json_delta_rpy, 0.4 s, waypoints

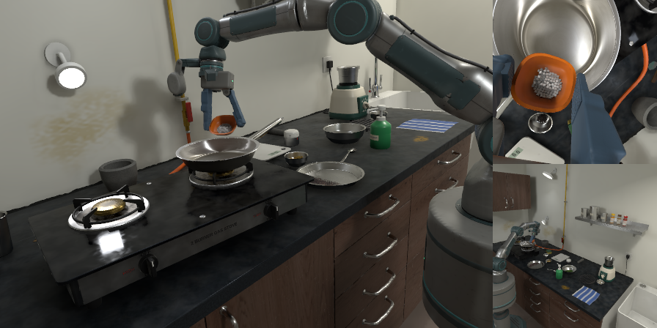R 674 281 215, -8 25 -96, 85 52 7, 80. Base. Camera -113 893 435, 69 -65 -32, -70 -71 -9

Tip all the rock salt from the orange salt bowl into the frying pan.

{"arm": {"position": {"x": -8.9, "y": 15.7, "z": -4.8}, "rotation": {"roll": -15.7, "pitch": -8.3, "yaw": 1.2}, "grip": 0.78}}
